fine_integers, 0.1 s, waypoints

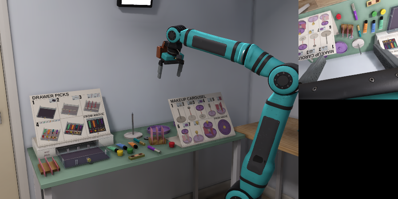R 495 0 434, 32 -12 -94, 34 94 0, 110. Base. Camera -444 1205 618, 66 -73 -20, -75 -67 -2
49487,-36,43444,4826,27542,-845,11000,0,0,0

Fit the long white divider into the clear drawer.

49491,-258,43442,4808,27622,-892,11000,-1755,-6948,-3
